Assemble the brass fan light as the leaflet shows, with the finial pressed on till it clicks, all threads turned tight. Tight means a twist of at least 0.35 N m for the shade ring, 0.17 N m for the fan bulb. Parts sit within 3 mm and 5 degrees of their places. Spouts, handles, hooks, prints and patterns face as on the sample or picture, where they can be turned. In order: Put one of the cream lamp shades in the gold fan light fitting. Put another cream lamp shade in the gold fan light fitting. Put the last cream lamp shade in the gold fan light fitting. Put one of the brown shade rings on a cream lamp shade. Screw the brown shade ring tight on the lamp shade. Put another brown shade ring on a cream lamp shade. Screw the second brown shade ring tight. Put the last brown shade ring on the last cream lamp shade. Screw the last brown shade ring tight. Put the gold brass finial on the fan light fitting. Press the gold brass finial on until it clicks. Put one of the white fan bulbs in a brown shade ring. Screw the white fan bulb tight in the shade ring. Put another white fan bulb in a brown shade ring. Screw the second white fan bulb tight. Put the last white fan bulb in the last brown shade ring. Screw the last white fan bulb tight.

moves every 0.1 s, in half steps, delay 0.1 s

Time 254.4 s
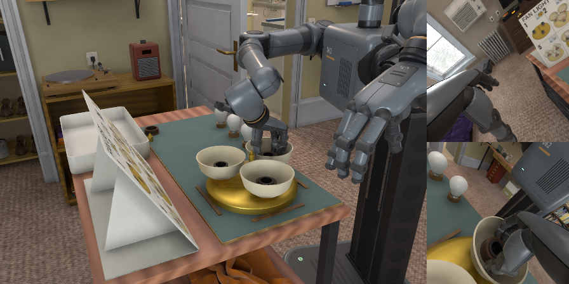C524 R535610472504600504574494567052t517512624i527581625m506581625r487540567e530552536 L557559368500600500588500548096t517513622i529394623m506393625r482393621e639574399

R500500500500502502500t500500499i499490500m500490500
R500500500500504500500t500503500i500499500m500499500
R500498500500508500500t500510499i500499499m500499498r500500498
R500500500500516500500t501517498i500496499m500496498r500500497
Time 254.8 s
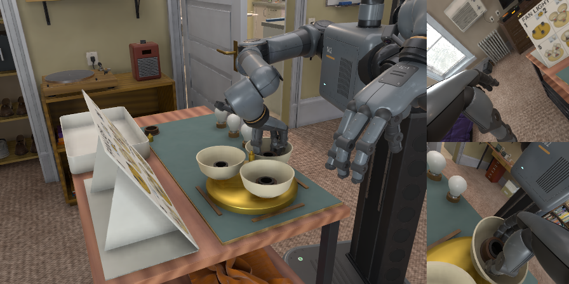C524 R535610472504600503577495564047t517513624i526577625m506577625r487540566e530555537 L557560368500600500588500548096t517513622i529394623m506393625r482393621e639574399

R502500502500532500500t501519497i500494499m500493498r500500497
R502500502500554500500t502521497i499491499m500490498r500500497
R502500502500578500500i499490499m500490498r500500497e472506562
R502498502498594500500r500500497
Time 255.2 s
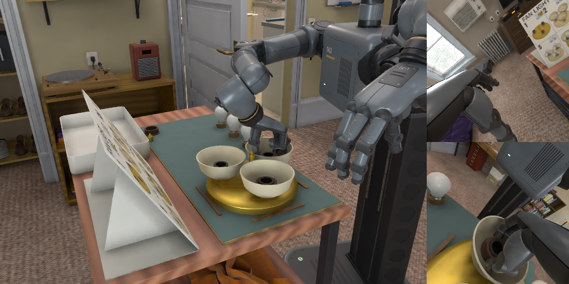C524 R535610472504600502595496531044t516515624i526575625m506576624r487540562e526557545 L557560368500600500588500548096t517513622i529394623m506393625r482393621e639574399

R502500502498600498500t502521496r500500497
R500500502498602498500r500500497e477508608
R500500502500602498500
R500500502500602500500r500501498e491484606
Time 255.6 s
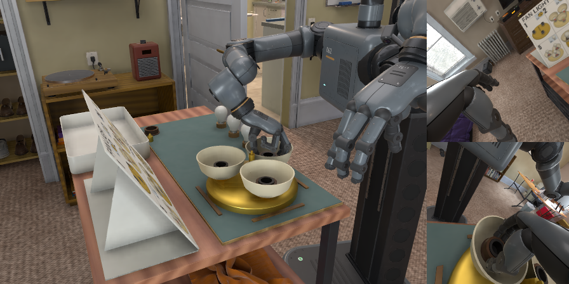C524 R535610472504600499591495458043t516516624i526575625m506576624r487540559e521558566 L557559368500600500588500548096t517513622i529394623m506393625r482393621e639574399

R500500502498602500500
R497500504498598500500e500448582
R497500504498588500500r500501499
R498498502500578502500
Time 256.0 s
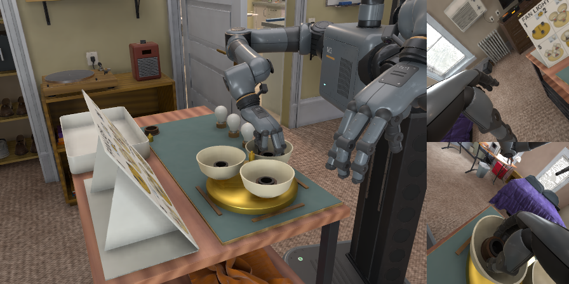C524 R535610472502600496542495409043t516517623i526576625m506577625r487542557e521549583 L557560368500600500588500548096t517513622i529394623m506393625r482393621e639574399

R498498502500572502500
R498496502498572500500
R498496502498574500500
R498494502500584502500
